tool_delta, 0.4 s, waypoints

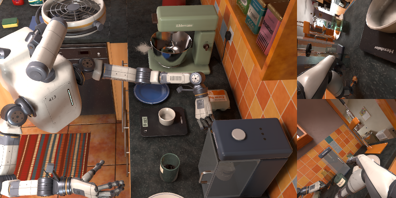R -125 924 476, 76 11 64, 65 -12 -75, 96, tips 15 -12 123, 21 106 124, 4 106 125, -13 107 122, -28 104 102. L 283 1057 790, 53 83 -17, 31 0 95, 17, tips 17 -24 106, 17 -70 108, 6 -43 74, -10 -40 66, -21 -39 60. Camera 1112, 1 75 67, 100 -1 0

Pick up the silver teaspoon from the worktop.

R500500500 L485508543478503468509t499506500i500494500m500500500r500500501l500500500
